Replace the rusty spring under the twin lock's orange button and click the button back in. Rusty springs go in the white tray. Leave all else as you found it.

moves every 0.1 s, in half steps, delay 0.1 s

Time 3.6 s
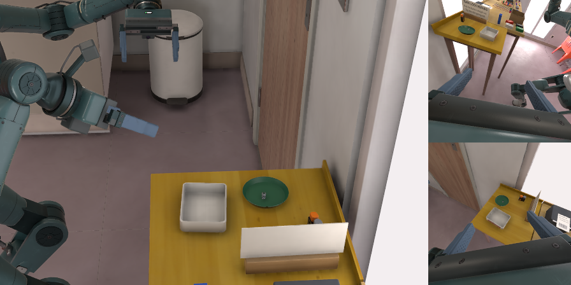C537 R464664476570561538562477425110e397686414 L461699589508547412401494488110e392707655

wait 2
Re516512508
Re529520515
Re529524515
Re527524514
Re532526518
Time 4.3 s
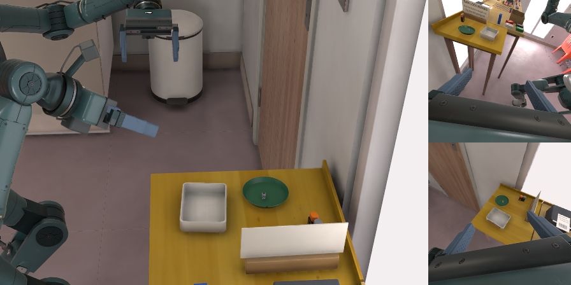C537 R464664476570561538562477425110e402689416 L461699589508547412401494488110e392707655

Re535526521
Re527514519
hold
hold
hold
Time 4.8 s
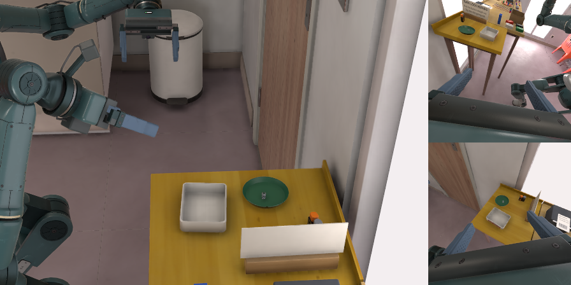C537 R464664476570561538562477425110e409694420 L461699589508547412401494488110e392707655

B501501495
B504503485
B508505472
B512506459
B515508448
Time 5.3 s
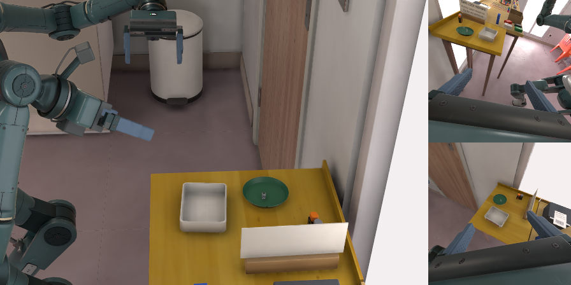C537 R462664473571561535558477422110e405694419 L464699585504547412400494493110e399707654

B517510440
B519511433
B520511428
R501502498 B521511425
B521512425
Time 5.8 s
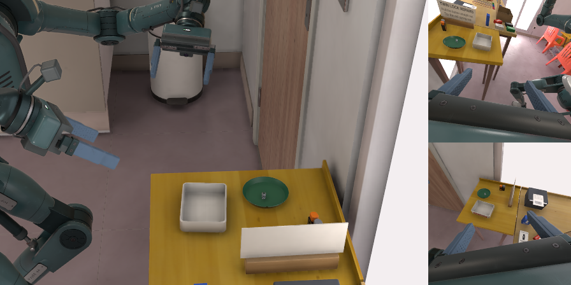C537 R452664455577561517538477411110e384694416 L480699564483547413402494516110e433707646

B521512427
B520511432
B518510437
B515508445
B512507456
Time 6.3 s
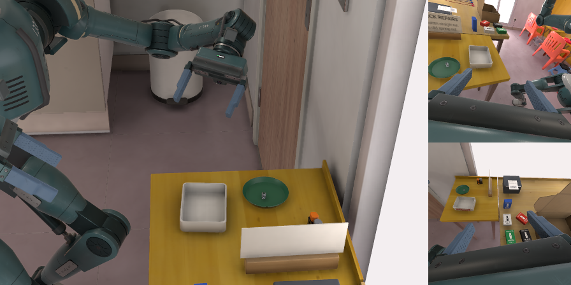C537 R436664438579561496513477404110e359695420 L492699536460547421410494542110e468707628

B509505467
B506503479
hold
hold
hold
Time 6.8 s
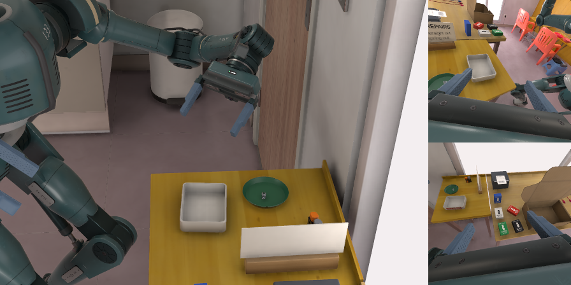C537 R428664432578561487502477403110e350695423 L494699523452547426415494552110e481707618

hold
hold
R521506508502498501460 L506502496503494499460
R544514514503498499460 L512502490504488500460
R569522521504498500460 L516504485509484499460
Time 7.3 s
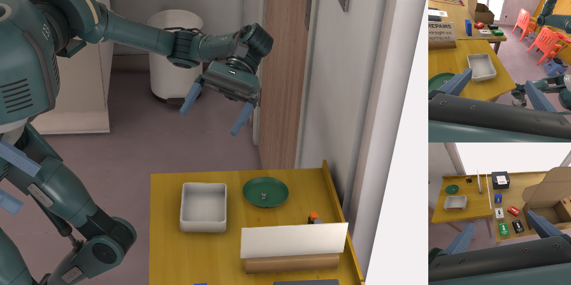C537 R430665433578561488503477403109e350694422 L495699523453548425414494550107e481707618

R589528531504496500468e534482489 L520506482511482500460
R596530534505496498500e565500492 L522506481511478498460
R599532537507494498500e586522498 L525506479511476498460
R599532537507494498500e596530506 L524506481511476498460
R599532537507494498500 L524506481511476498466
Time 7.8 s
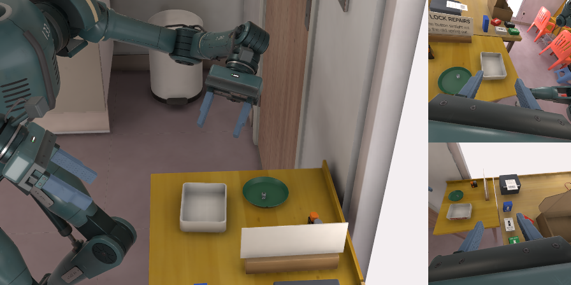C537 R452672441579561494507482402068e362692421 L500700518468556423406491532062e482704617

R599532539507494498500 L524504481511476498500
R597532538505494498500 L522504481511476498500
R599532537505494498500 L522506481511476498500
R599532537507494498500 L524506481511476498500
R597532536507496498500 L524506481511476498500
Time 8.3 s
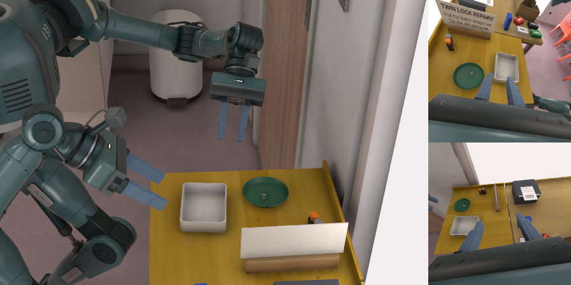C537 R479681451579561502512487402068e386699426 L507702513487565425401490509028e484700614

R597532536505496498500 L523506483511476498500
R597532536505494498500 L523506483511476498500
R597530536507494498500 L523504483511476498500
R599532537507494498500 L522504482511476498500
R598530534505496498500 L523506483511476498500
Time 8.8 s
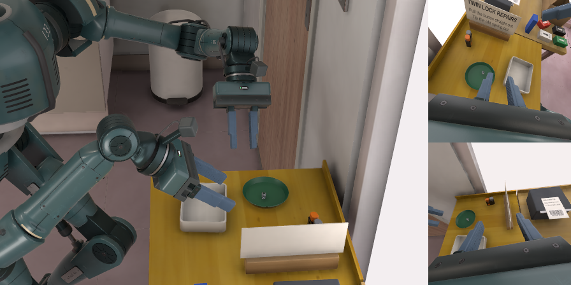C537 R506690461580560509517493402068e405701436 L513703508505573432401493485028e487696609

R597532536505496498500 L523506485511476498500
R597530536507496498500 L522506482511476498500
R596534536507494498500 L521504484511476500500
R590536534505494498500 L520506486511478500500
R566540524 L518502487509482499500
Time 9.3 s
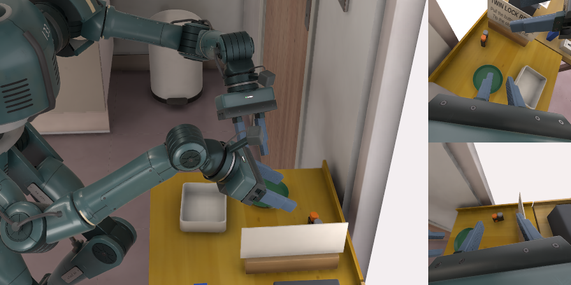C537 R535700472579558517522499403068e425697454 L520705503522580444408497461028e489691599

R537538514503500499500 L512502492507488498500
R518522504 L506500496503494499500
R506508502
hold
hold
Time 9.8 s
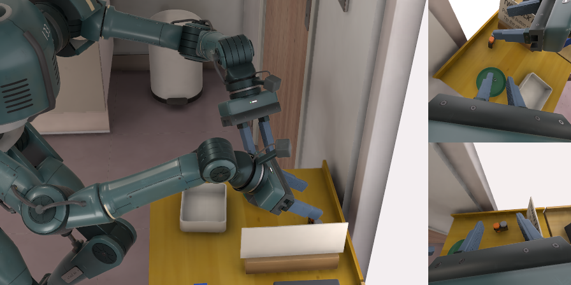C537 R542706475580558519523500403068e427697458 L522705502526582449411500454028e489690596

R506520502500500500492
R511538506
R512552509
R512554509
R512554507
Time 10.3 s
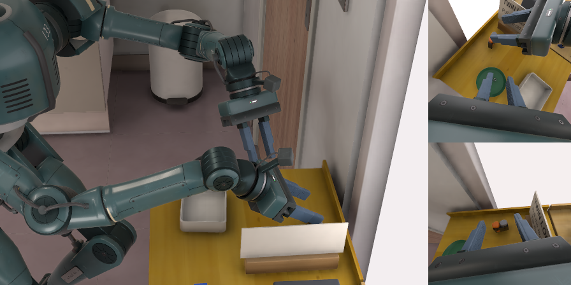C537 R544713476580558519523500403060e428699460 L522705502526582449411500454028e489690596

R512550509
R510540508
R506528502
R502520501
R500518500
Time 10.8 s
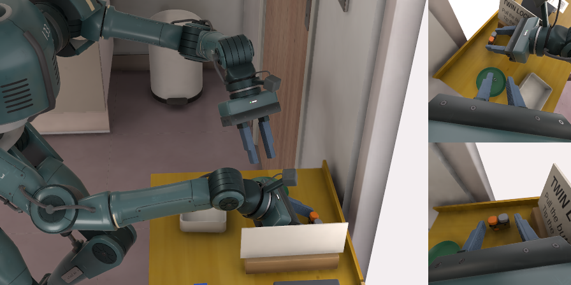C537 R547725478580558519523500403060e429702464 L522705502526582449411500454028e489690596

R500512500
hold
R500500500
R500500500500500500460
R500500500500500500460
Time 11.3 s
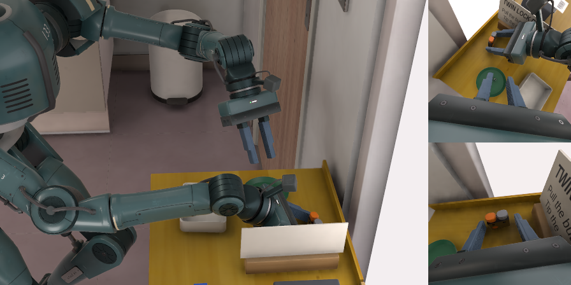C537 R547728478580557519523500403060e428703465 L522705502526582449411500454028e489690596

R500500500500500500460
R500500500500500500460
R500500500500500500490
R500500500500500500490
R500496500500500500490
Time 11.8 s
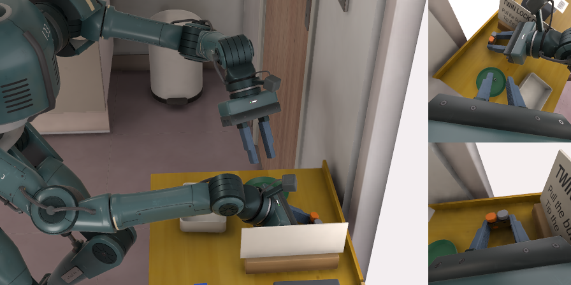C537 R547728478580557519523500403040e428703465 L522705502526582449411500454028e489690596

R500480500
R496458500 L500500496
R476444506500492500500e489500479 L500500483502500501500
R453442512500484500500 L500500466506500502500
R428470516500476500500 L499500446509500503500
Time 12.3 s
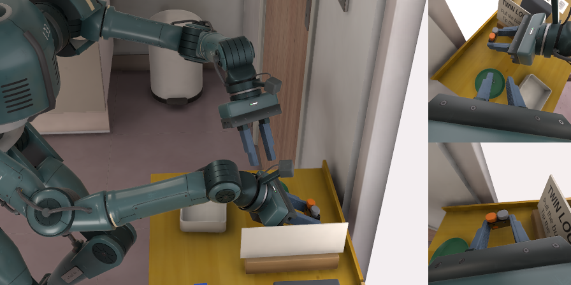C537 R543718479579557522527500404040e427702462 L522705499526583450411500454028e489689594

R411500520500472500500 L497498433509500503500
R420512519502474501500 L499500440507500503500
R441510516502480501500 L499500457506500502500
R469506510500488500500 L499500478
R490504503
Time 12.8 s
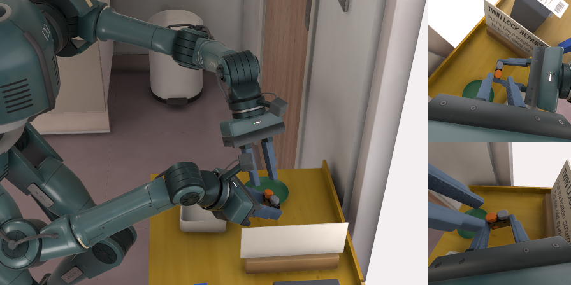C537 R524717483573557537546500411040e415711451 L522705485523587456411500454028e487683577

hold
hold
L504510495500498500497
L507520492502496501500
L505522491502496501500
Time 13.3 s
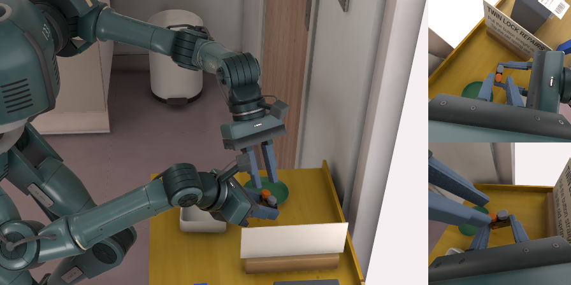C537 R524718483573557538546500411040e414711451 L523707484524587456412501453025e486683575

L504518495
L503516499500498500500
L500514500
L500508500
L500504500
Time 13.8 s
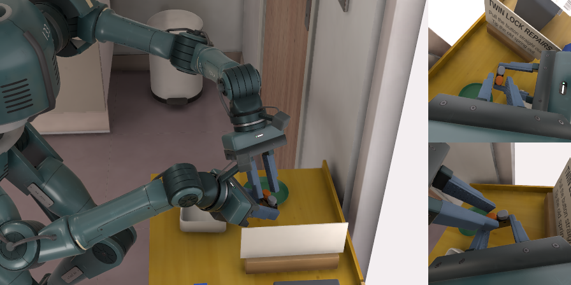C537 R524718483573557538546500411040e414711451 L523711483524587457413501451025e486685574

hold
L500500500500500500475
hold
hold
hold
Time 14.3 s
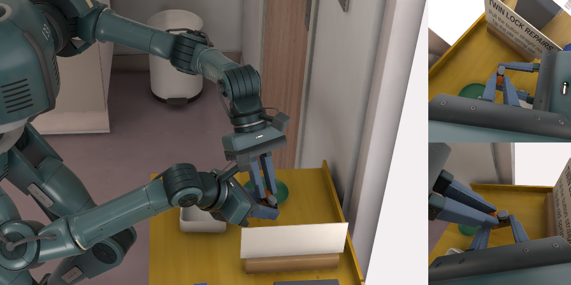C537 R524718483573557538546500411040e414711451 L523711483524587457413501451014e486685574

L500498500
L500492500
L500482500
L500474500
L498466499
L498460499
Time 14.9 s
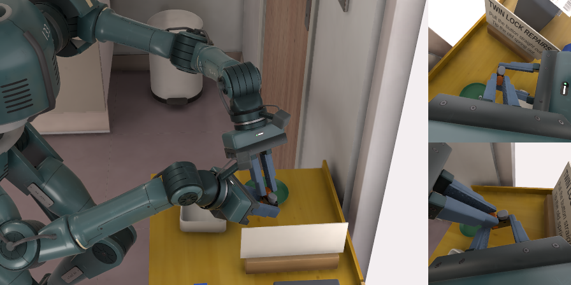C537 R524716483573556538546500411040e414711451 L523710483524587458413501451014e486684574

L499456497
L499462497
hold
hold
hold
L498470499
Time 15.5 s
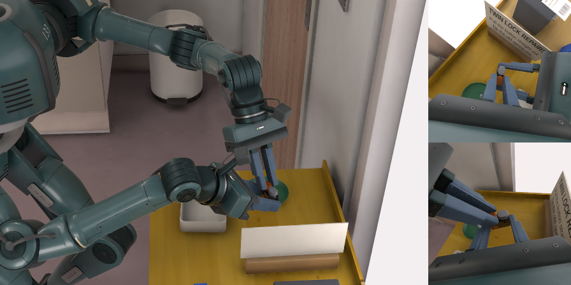C537 R524712483575554539546500411040e414710450 L523706483524588459413502451014e486681572

L497466501
L497462501
L500460500
L502500507
hold
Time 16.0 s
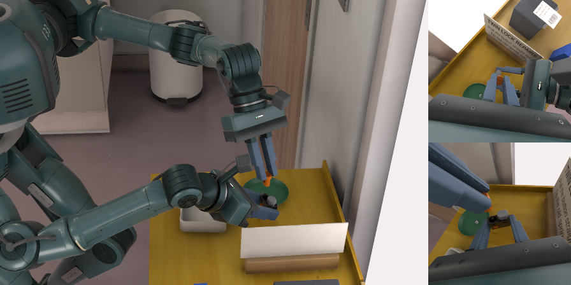C537 R524718483573557538546500411040e414711451 L523699482525586456413501452014e486679572

hold
hold
hold
hold
hold
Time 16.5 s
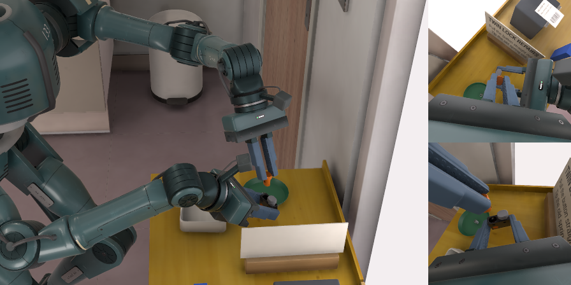C537 R524718483573557538546500411040e414711451 L523700483524587457413501451014e486679573

L501504503
hold
hold
hold
R488496504491492495500 L496498505
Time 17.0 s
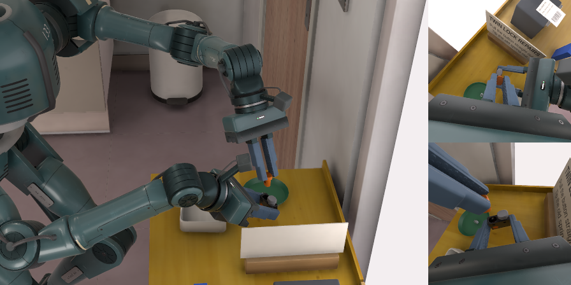C537 R524718483573557538546500411040e414711451 L523701483524587457413501451014e486679573

R472490511479482488500 L493498514
R457484518463472480500 L492502527500502500500
R445480522452462475500 L496506533
R442480523445456471500 L516514525499502502500
R444480524442454468500 L538522512
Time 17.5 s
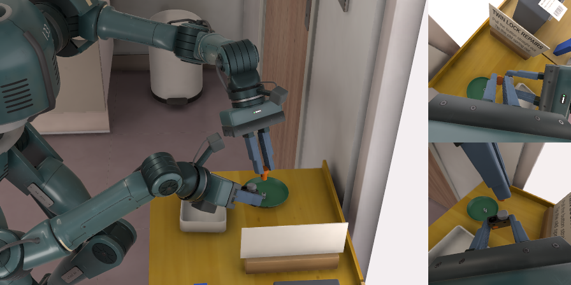C537 R514714487573557538563465431040e408711445 L523701489524587457412501452014e487681578

R449484522442454468500 L548526503
R456486522440454467500 L550526497498502499500
R465490519440456467500 L550526493
R475494516440456467500 L549530495
R486500510440456465500 L542536496
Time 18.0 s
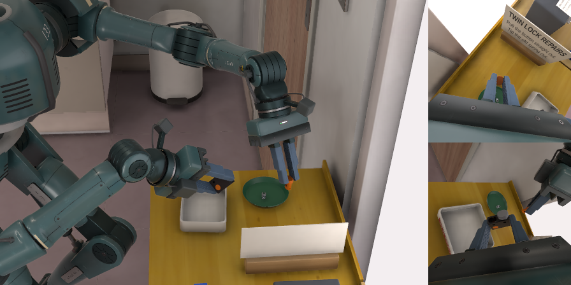C537 R501710492575554538561421493040e400707436 L536709489523587456412499453014e487682576

R495506509441456463500 L533544497
R499508508440460461500 L518548496
R500508506440462461500 L507548498
R497508507441462459500 L502542501
R497508507440464456500 L502532501
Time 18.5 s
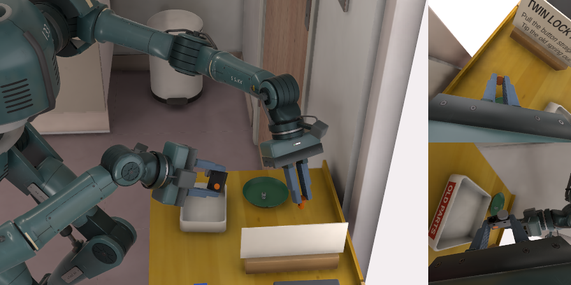C537 R500712495579547539514423562040e396703432 L542722489523587456412500453014e485686573

R497508509440466454500 L500520500
R495506509440468454500 L498512499
R495506509444468456500 L500508500
R495506509449470460500 L500508500
R495506507461478468500 L500508500
